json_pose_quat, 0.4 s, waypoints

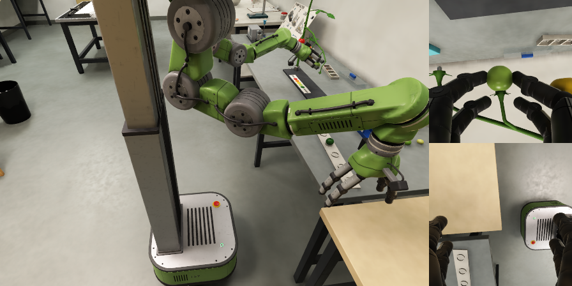R 426 -420 974, 0 0 -100, -100 4 0, 126, tips 18 -74 147, 18 74 147, -18 74 147, -18 -74 147. L 716 440 958, 86 0 -51, 6 99 10, 26, tips 19 19 146, 18 -22 146, -18 -19 147, -18 26 147. Base. Camera 48 -768 1456, 8 77 -63, 99 -10 -1
{"right": {"position": [0.426, -0.420, 0.974], "rotation": [0.000, 0.692, -0.722, -0.001], "gripper": 0.126, "thumb": [0.018, -0.074, 0.147], "index": [0.018, 0.074, 0.147], "middle": [-0.018, 0.074, 0.147], "ring": [-0.018, -0.074, 0.147]}, "left": {"position": [0.716, 0.440, 0.958], "rotation": [0.494, 0.049, 0.867, 0.029], "gripper": 0.026, "thumb": [0.019, 0.019, 0.146], "index": [0.018, -0.022, 0.146], "middle": [-0.018, -0.019, 0.147], "ring": [-0.018, 0.026, 0.147]}, "base": [0.000, 0.000, 0.000]}

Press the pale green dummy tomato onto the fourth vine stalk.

{"right": {"position": [0.427, -0.419, 0.974], "rotation": [0.001, 0.692, -0.722, -0.001]}, "left": {"position": [0.717, 0.440, 0.953], "rotation": [0.492, 0.050, 0.869, 0.030], "gripper": 0.050, "thumb": [0.019, 0.036, 0.145], "index": [0.018, -0.033, 0.146], "middle": [-0.018, -0.019, 0.146]}}
